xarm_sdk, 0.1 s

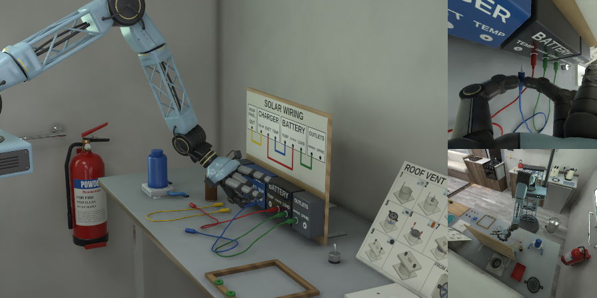R 824 -225 78, 42 -61 -68, -18 -79 59, 6, tips 0 -18 159, 30 121 160, 0 12 160, -30 116 165. Camera -490 -1793 780, 59 77 -25, 79 -61 0
arm.set_servo_cartesian([823.6, -225.2, 77.7, 138.8, -26.2, 8.0])
arm.set_gripper_position(32)
arm.move_thumb(0.0, -17.5, 158.6)
arm.move_index(30.3, 121.0, 160.3)
arm.move_middle(0.0, 11.6, 160.3)
arm.move_ring(-30.3, 115.7, 164.6)

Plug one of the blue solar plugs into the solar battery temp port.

arm.set_servo_cartesian([833.3, -225.1, 69.9, 139.8, -24.5, 6.2])
arm.set_gripper_position(0)
arm.move_thumb(0.0, -7.5, 153.1)
arm.move_index(30.3, 121.3, 160.6)
arm.move_middle(0.0, -3.9, 151.2)
arm.move_ring(-30.3, 121.4, 159.7)
